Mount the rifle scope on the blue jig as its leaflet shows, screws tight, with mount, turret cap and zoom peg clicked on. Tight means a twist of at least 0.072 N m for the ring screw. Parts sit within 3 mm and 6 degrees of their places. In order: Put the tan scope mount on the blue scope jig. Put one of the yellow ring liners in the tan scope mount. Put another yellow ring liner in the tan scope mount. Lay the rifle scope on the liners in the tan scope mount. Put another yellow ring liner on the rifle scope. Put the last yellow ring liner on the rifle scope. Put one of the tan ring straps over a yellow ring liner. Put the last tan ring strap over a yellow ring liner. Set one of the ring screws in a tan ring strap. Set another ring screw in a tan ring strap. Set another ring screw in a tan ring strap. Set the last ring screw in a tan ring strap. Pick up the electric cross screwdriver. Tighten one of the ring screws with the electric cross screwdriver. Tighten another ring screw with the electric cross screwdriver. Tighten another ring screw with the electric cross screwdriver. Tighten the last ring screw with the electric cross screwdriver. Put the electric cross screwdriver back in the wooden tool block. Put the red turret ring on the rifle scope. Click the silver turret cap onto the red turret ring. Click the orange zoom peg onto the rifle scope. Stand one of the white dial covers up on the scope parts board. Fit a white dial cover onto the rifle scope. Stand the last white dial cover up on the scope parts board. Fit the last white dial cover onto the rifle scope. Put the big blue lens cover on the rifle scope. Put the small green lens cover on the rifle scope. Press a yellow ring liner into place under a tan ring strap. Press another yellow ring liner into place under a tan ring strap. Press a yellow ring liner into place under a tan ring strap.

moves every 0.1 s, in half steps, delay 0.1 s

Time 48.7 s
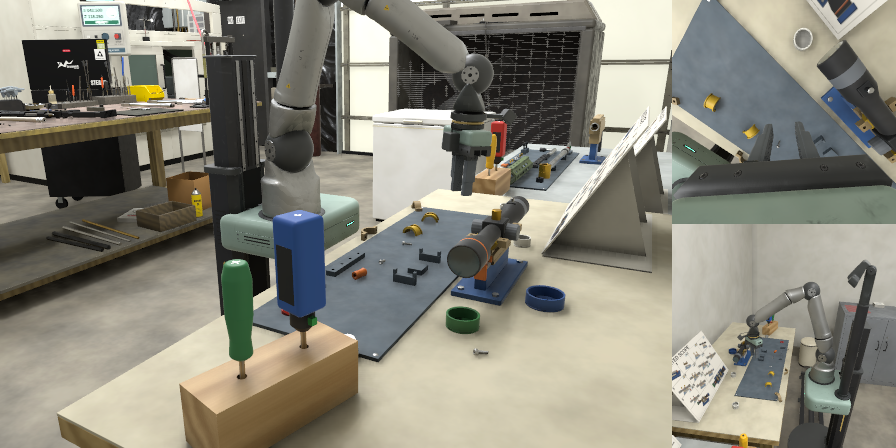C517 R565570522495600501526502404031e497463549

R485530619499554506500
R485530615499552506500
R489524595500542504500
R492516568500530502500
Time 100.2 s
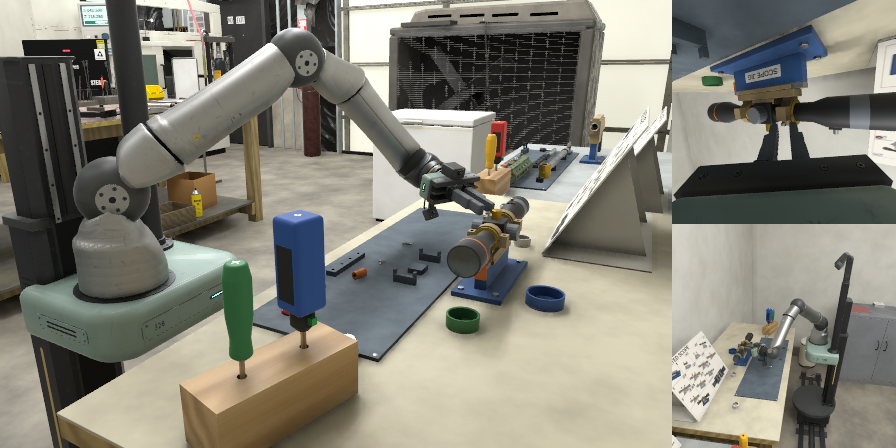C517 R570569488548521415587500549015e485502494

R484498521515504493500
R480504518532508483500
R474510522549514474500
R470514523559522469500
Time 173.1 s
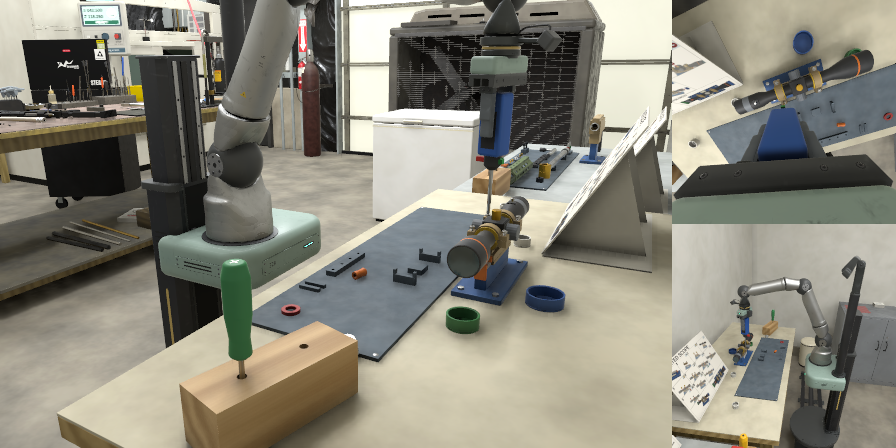C517 R571535486499600501429500430042e484467506

R500506500
hold
hold
R500508500
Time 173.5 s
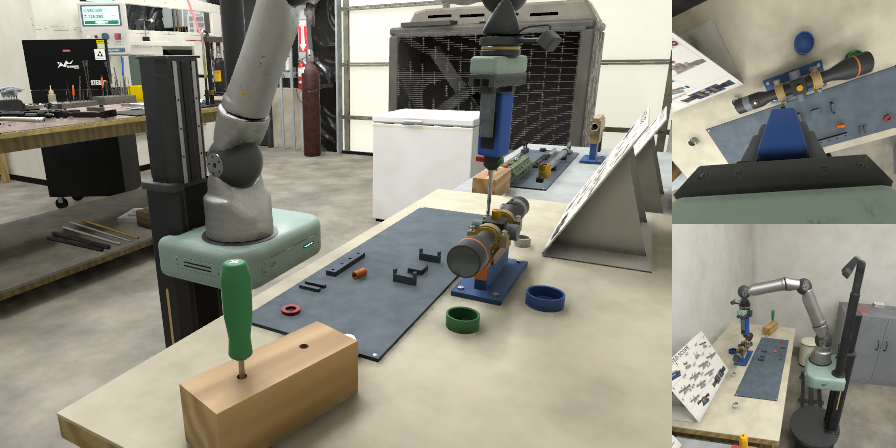C517 R571535486500600501430500429042e484467506

R500498500500500500500
hold
hold
hold
hold
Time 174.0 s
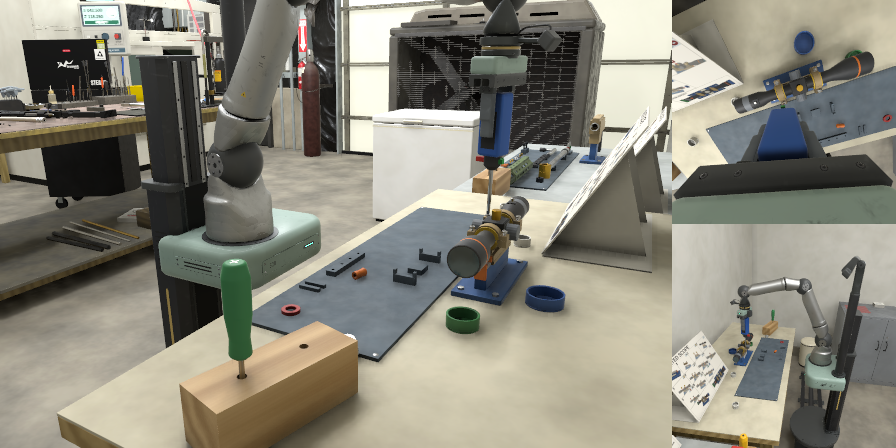C517 R571535486499600501430500429042e484467506

hold
hold
hold
R500496500
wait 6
R500482500
R500470500
R498460496
R499470486
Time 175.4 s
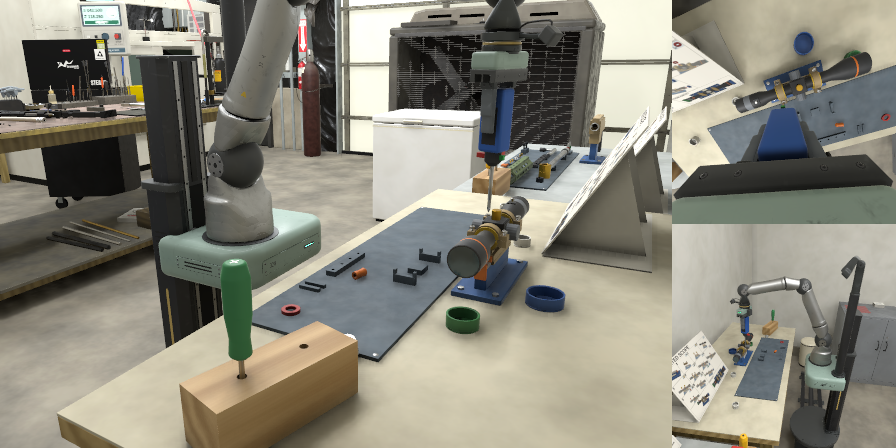C517 R571532486500600501430500429042e484467506

R499470462
R497468440
R499480418
R496498409498500498500
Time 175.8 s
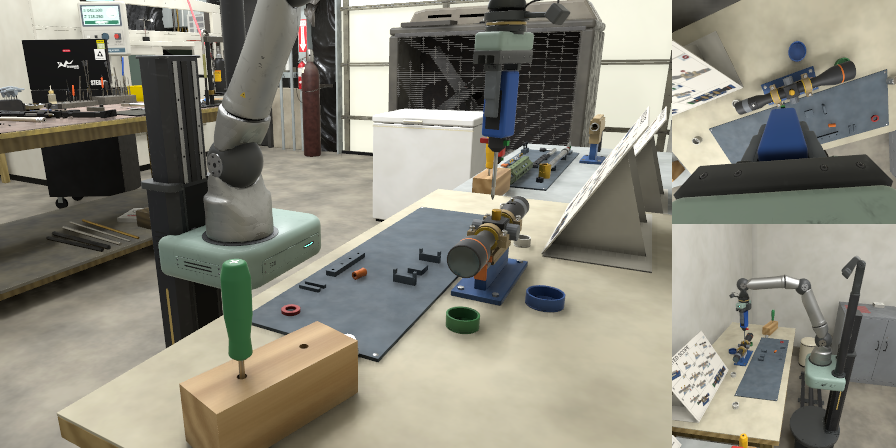C517 R571525478500600501430500429042e485468504

R495520419
R498530438
R499532464
R499524484
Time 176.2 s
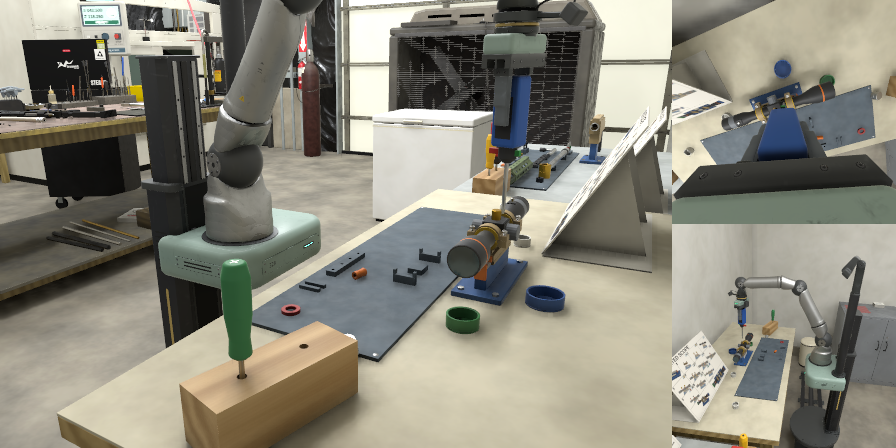C517 R570528461500600500430501429042e487471497

R498510498
R500502500
R500498500
hold
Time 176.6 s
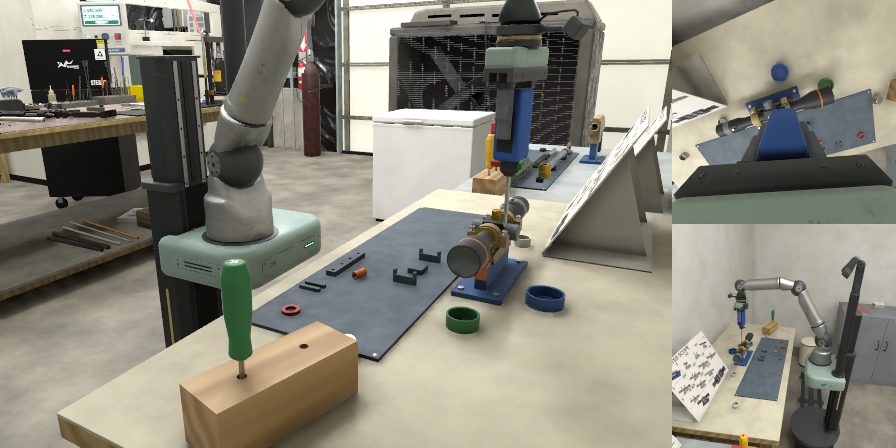C517 R570532459500600500430500429042e487472496

hold
hold
hold
hold
hold
hold
R500496500
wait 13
R500500500
R500502500
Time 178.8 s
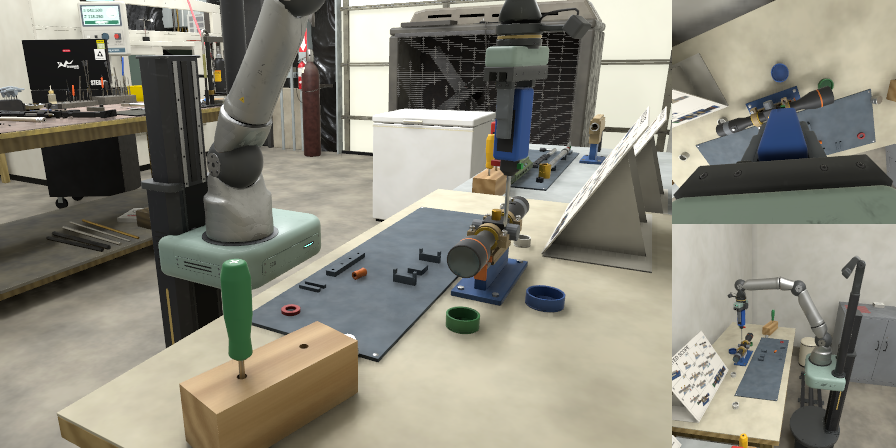C517 R570532459500600500430500429042e488472496

R498504500
hold
R500500500
R500502500
